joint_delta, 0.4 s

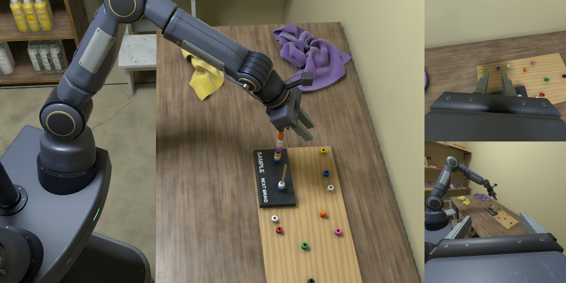R joints -75 -47 -60 88 11 78 100, 359 -314 394, 34 93 -14, 92 -29 27, 110. L joints 18 25 11 85 141 -30 19, 631 360 161, 63 10 -77, 15 -99 0, 29. Torso joints 469. Base. Camera 691 -465 1176, -21 56 -80, 94 35 0

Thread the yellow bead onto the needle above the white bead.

R500501501499501501501500 L612613563400513530386500 T499 B500500500
